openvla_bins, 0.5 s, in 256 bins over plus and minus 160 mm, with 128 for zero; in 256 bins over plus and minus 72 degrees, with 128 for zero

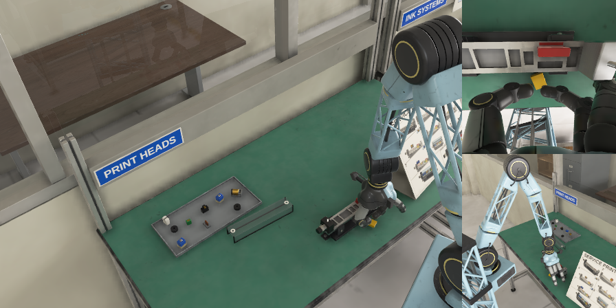R 466 215 1550, 12 72 69, 83 -45 32, 11, tips 0 -22 157, 30 106 171, 0 13 158, -30 107 170. Base. Camera 1279, -8 -73 -68

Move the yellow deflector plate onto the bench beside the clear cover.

128 127 127 128 128 128 3 128 132 130 128 146 115 128 127 130 128 144 116 128 128 128
